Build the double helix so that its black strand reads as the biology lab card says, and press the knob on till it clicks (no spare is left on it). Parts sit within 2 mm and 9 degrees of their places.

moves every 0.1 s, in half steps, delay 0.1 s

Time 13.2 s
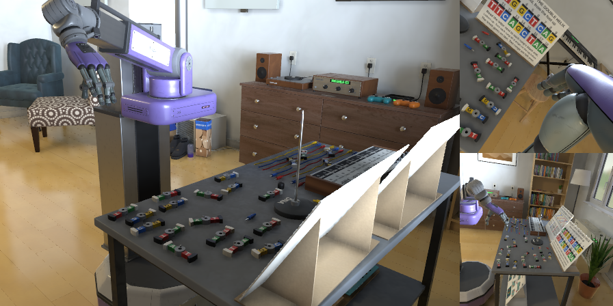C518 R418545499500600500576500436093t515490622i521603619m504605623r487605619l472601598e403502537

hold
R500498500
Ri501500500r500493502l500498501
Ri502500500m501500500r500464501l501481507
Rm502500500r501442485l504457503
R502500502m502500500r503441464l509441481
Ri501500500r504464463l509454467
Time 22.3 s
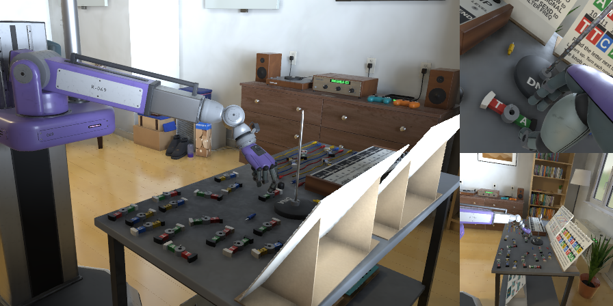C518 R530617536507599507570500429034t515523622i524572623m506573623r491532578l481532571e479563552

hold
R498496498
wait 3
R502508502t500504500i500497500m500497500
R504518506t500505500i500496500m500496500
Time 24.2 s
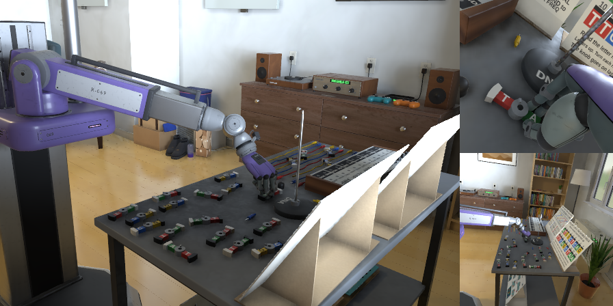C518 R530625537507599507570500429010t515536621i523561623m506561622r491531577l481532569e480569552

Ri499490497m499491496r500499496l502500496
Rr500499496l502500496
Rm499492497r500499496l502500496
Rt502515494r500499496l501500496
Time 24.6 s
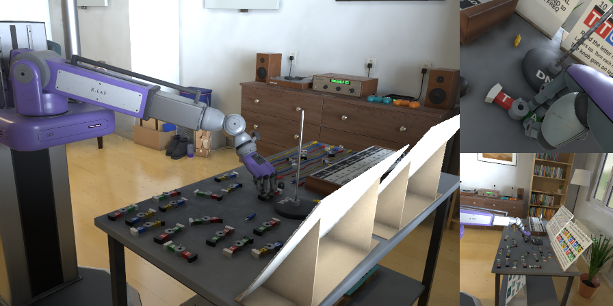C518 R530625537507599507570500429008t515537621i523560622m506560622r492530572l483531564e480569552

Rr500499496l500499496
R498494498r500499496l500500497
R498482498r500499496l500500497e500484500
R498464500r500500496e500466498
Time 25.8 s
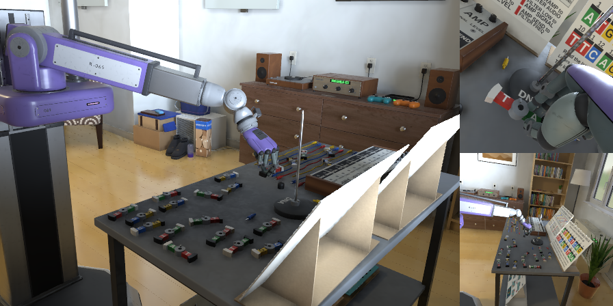C518 R531605537507599507570500429008t515537621i523560622m506560622r492528564l483531557e480550552

hold
hold
hold
hold
R496476492
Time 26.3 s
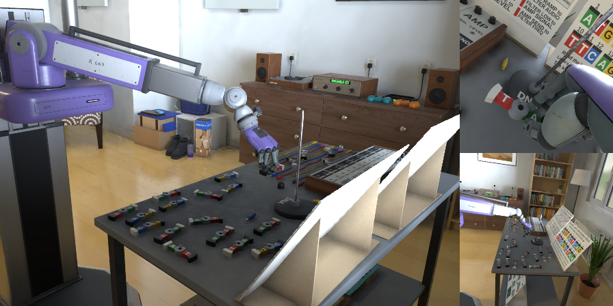C518 R531604537507599507570500429008t515537621i523560622m506560622r492528564l483531557e480548552

R496450482
R494420468
R492400460
R492384454500502500500
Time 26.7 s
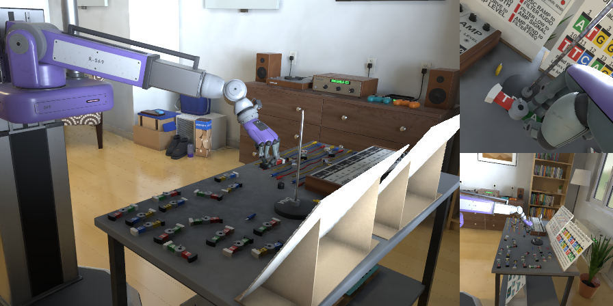C518 R530596534507599507570500429008t515537621i523560622m506560622r492528564l483531557e480541550

R494374452
R498370454500500500500
R506368456500498500500
R520370458500496500500t503514495
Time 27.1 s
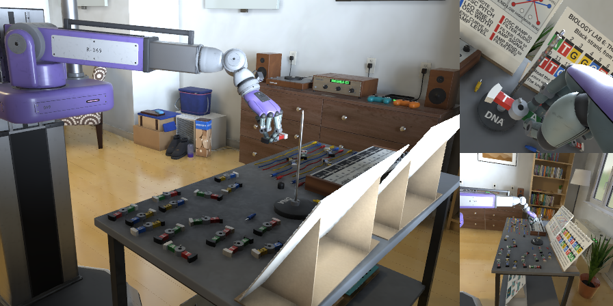C518 R530572525507599507570500429008t515537621i523560622m506560622r492528564l483531557e479522542

R536378460500494500500
R554400464500494500500
R564426468500494500500
R558460476
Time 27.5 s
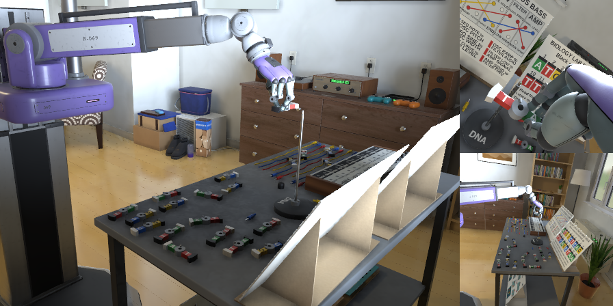C518 R536549517507599507572500431008t515536621i523560622m506559622r492528564l483531557e485502535

R544484482500496498500
R524496490500498498500
hold
hold
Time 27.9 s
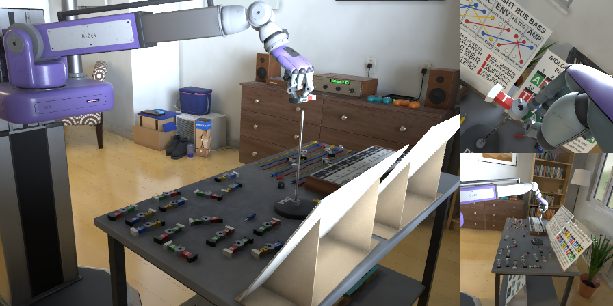C518 R546544514506599508574501433008t515536621i523560622m506559622r492528564l483531557e495498531

hold
hold
R498516496498496498500
R498534494496492496500
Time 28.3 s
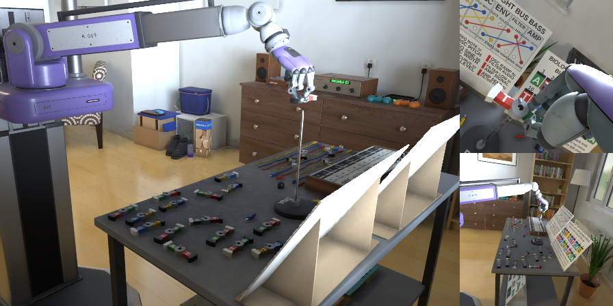C518 R546545514507599508574500433008t515536621i523560622m506559622r492528564l483531557e495498531

R496538494
R496530498500496498500
R496520500
R498512500
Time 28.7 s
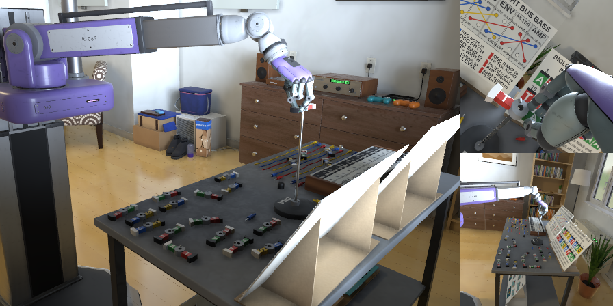C518 R546551513508599507577498436008t515536621i523560622m506559622r492528564l483531557e494504530

R498504498
R498500500
R498500500
R498500500
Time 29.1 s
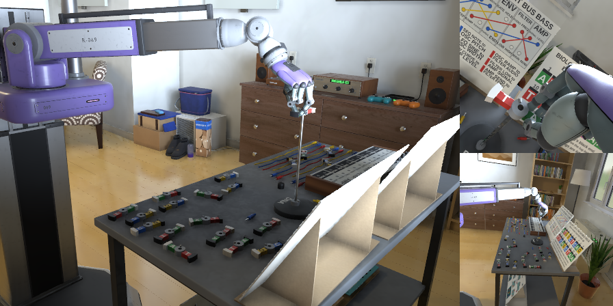C518 R546553513508599507577498436008t515536621i523560622m506559622r492528564l483531557e494506530

R498502500
R498502500
hold
hold
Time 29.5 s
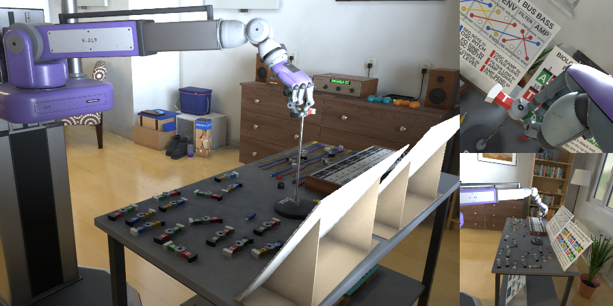C518 R546554513508599507577498436008t515536621i523560622m506559622r492528564l483531557e494507530

hold
R496522500
R496546500
R496576500
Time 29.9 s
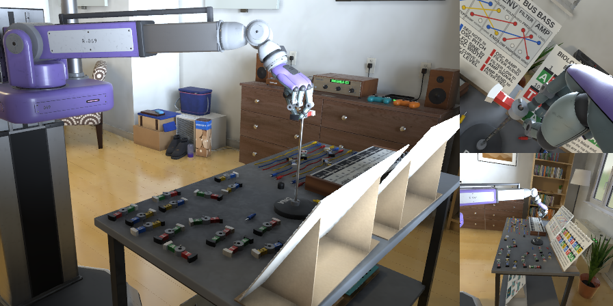C518 R546557513508599507577498436008t515536621i523560622m506559622r492528564l483531557e494508530

R498592500
R496608500
R498614500
R496618500
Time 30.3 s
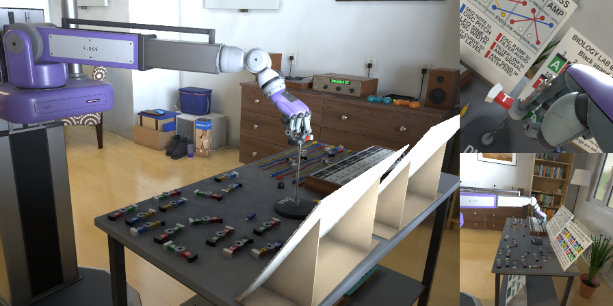C518 R546576513508599507577498436008t515536621i523560622m506559622r492528564l483531557e494523530

R496616500
R496616500
R498612500
R498600500
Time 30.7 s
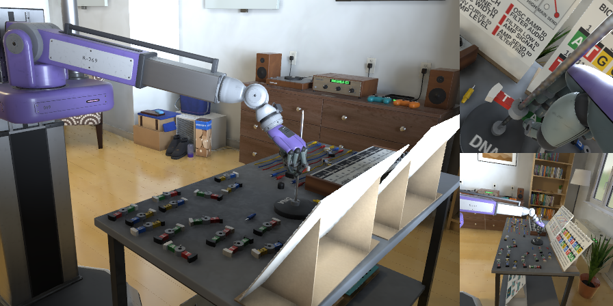C518 R546599513508599507577498436008t516536621i523560622m506559622r492528564l483531557e494543530

R498582500
R496558500
R496540500
R498522500
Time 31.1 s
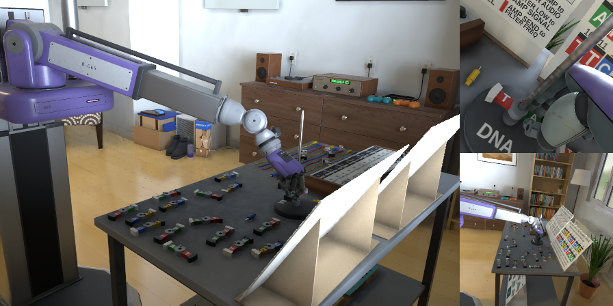C518 R546615513508599507577498436008t516536622i523560622m506559622r492528564l483531557e495558530

R498512500500498500500
hold
R498498500
hold
hold
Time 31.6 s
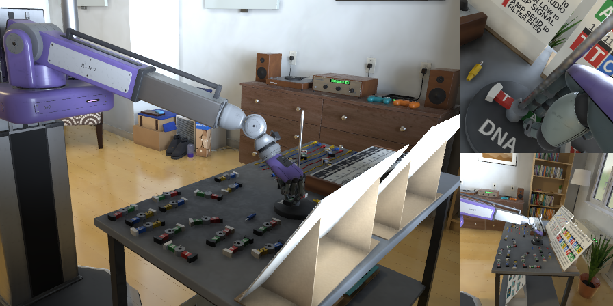C518 R546617513508599507577498437008t516536622i523560622m506559622r492528564l483531557e495561529

R498496500t501507498i499495499m500497499r500500499
Rt501500500i500501500m501500500r500499500
R498496500t500499500m500501500r499500500
R498496500r500500499
Rt500499500i500501500m499501500r500500499
R498494500i500501500m500501500
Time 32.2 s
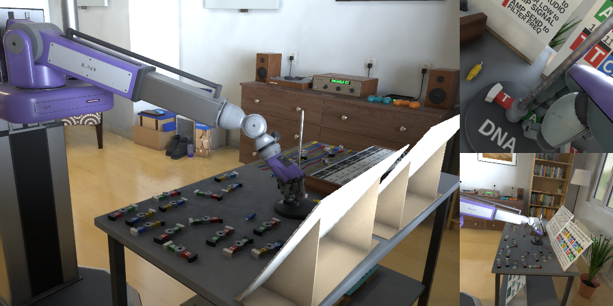C518 R546617513508599507577498437012t516534622i523561622m506561622r492528564l483531557e495561529

R498488498t500495500i500505500m500506500r500500501l500500501
R496480496t500492500i501510500m500509500r500500503l500499505
R490472490m500507500r499502507l500501508
R484468486500496500500i500504500r499501507l500501506
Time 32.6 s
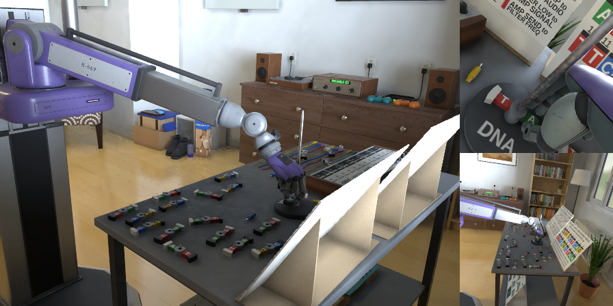C518 R546615513508599507577498437022t515530622i523567622m506567623r493528566l483530558e495559529

R474472482500478500500l500502508
R464480482500456500500i500498500r500501503
R454486482500440500500r500501503l500501505
R448488482500430500500r500501503
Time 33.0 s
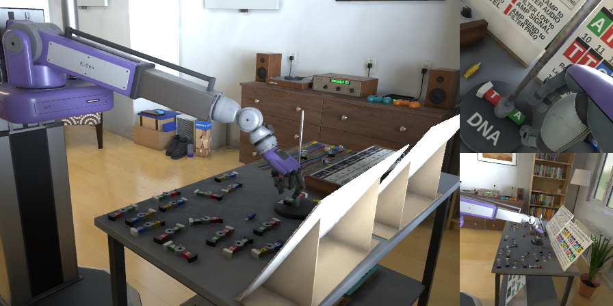C518 R542611510507599508585498448029t515526622i524571622m506570623r492530574l482531567e489555523

R446490482500426500500r499501502l500501502
R444492482502422500500l500501502
R442496484502422500500
R442500486502424500500
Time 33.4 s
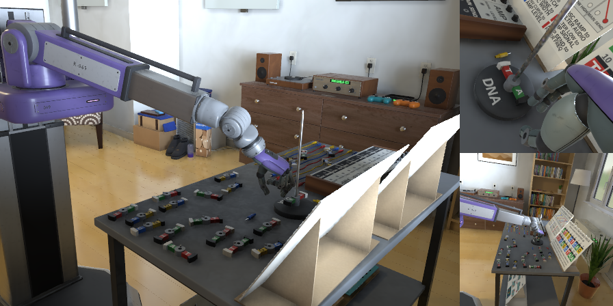C518 R532609506502600509600499494029t515526622i524570622m506570623r491531578l482532570e480553509

R440504486502424500500
R440506486502424502500
R440508486502424502500
R440508486502422502500
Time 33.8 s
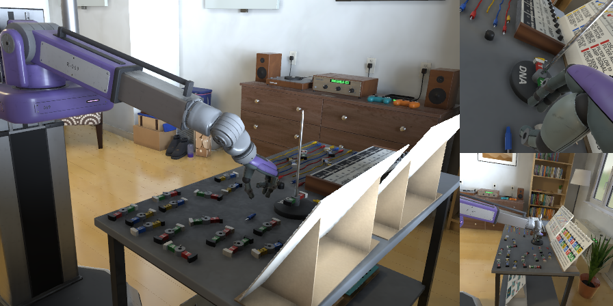C518 R520610504497600509590499543029t515526622i524570622m506570623r491531578l481532570e477554495

R438510486502422502500
R438510486500422502500
R440512488500424504500
R440512488500424504500
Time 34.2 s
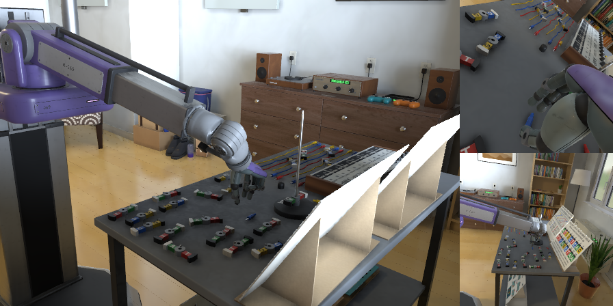C518 R509612501493600506557499582029t515526622i524570622m506570623r491531578l481532570e479556485

R442514488500424504500
R444514488500424502500
R450512490500430502500
R458510492500440502500
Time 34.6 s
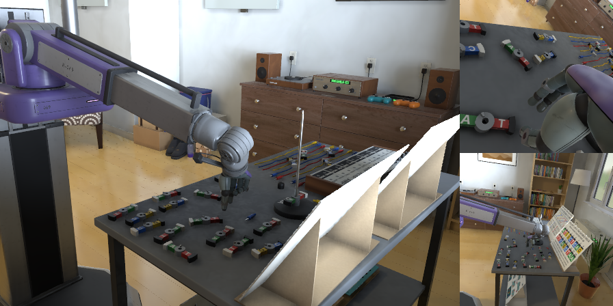C518 R498615498491600501510500600029t515526622i524570622m506570623r491531578l481532570e483559482

R468508494498456502500
R478506496498470502500
R486502498500484502500
R494500500500494502500
